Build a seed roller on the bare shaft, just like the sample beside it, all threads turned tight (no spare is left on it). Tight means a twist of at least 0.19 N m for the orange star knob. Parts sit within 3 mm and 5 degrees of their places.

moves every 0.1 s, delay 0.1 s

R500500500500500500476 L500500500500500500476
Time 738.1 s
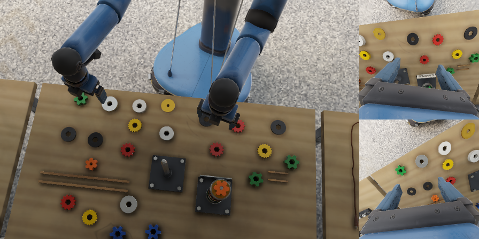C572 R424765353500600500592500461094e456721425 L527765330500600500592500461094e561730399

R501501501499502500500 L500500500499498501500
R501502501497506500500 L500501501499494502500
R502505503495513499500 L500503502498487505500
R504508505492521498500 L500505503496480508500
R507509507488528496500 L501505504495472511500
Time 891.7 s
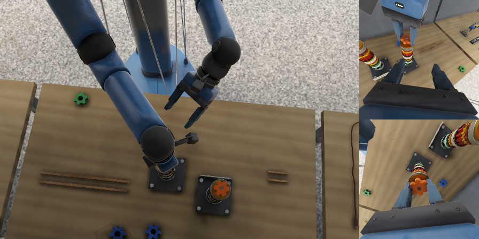C572 R486747293500600500524500403039e444702360 L496737323445562444429500570069e516722432

R501499501500557500500
R501499501500558500500
R501499501501557500500
R501499501500553500500
R501499500500533500500
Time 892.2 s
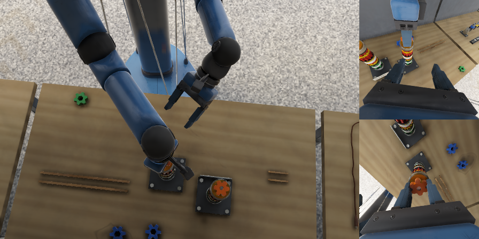C572 R486747293500600500430500429039e444702360 L496737323445562444429500570069e516722432

hold
R501499500500502500500
hold
hold
R501499500500499500522
hold
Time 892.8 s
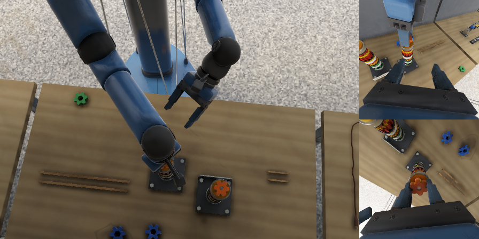C572 R486747293500600500427499432039e444702360 L496737323445562444429500570069e516722432

hold
hold
hold
hold
R499500500501496500500
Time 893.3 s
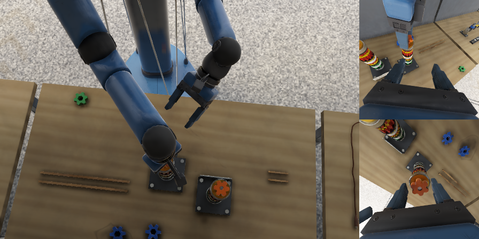C572 R486747293500600500427499431061e444702360 L496737323445562444429500570069e516722432

R499500501501477500500
R499500500500455500500
R500500500500446500500
R500499500500445500500
R500499501500444500500
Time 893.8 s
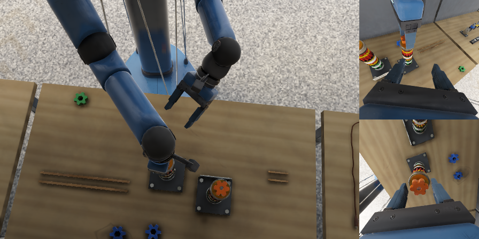C572 R486747293499600500496500400061e444702360 L496737323445562444429500570069e516722432

R500500501500444500500
R500500500500444500500
R500500500501444500500
R500500500501444500500
R500500500500444500500
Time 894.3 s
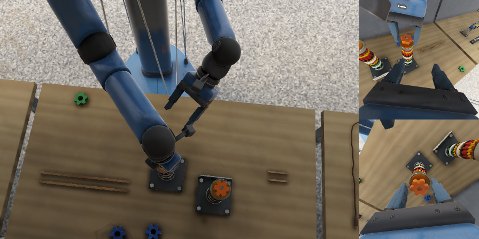C572 R486747293499600500586501449061e444702360 L496737323445562444429500570069e516722432

R500499500500444500500
R500499500500444500500
R500500500500444500500
R500500500501444500500
R500500500501444500500
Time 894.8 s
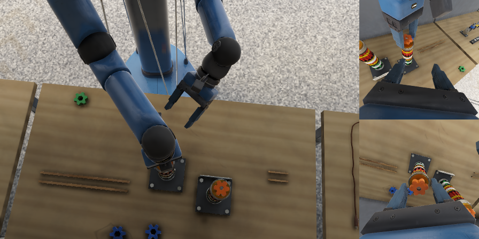C572 R486747293500600500586500551061e444702360 L496737323445562444429500570069e516722432

R500499500500445500500
R500500501500444500500
R500500501500444500500
R500500500500444500500
R500499500500444500500
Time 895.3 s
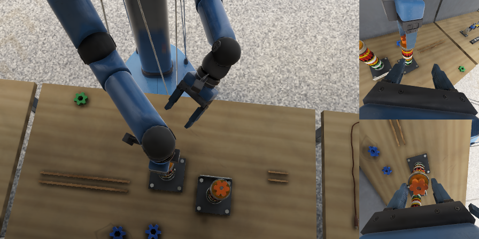C572 R486747293500600500496500600061e444702360 L496737323445562444429500570069e516722432

R500499500500444500500
R500500500500444500500
R500500500500445500500
R499500500500447500500
R499500500500462500500
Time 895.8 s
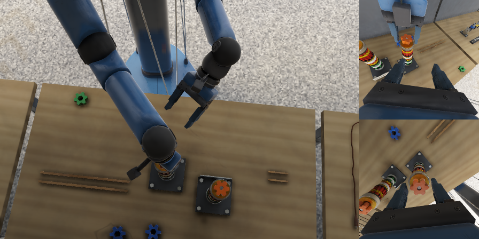C572 R486747293500600500408500540061e444702360 L496737323445562444429500570069e516722432

R500500501500479500460
R500499501500492500460
R500499500500498500460
hold
R500500500500500500460
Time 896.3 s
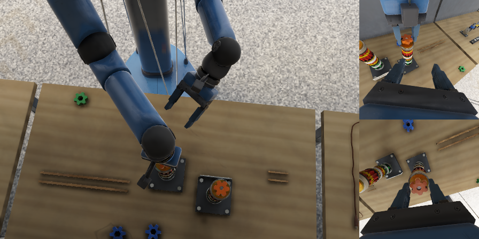C572 R486747293500600500404500529040e444702360 L496737323445562444429500570069e516722432

R500500500500500500490
R500500500500504500490
R500500500500524500490
R500500500500545500500
R500500500500553500500
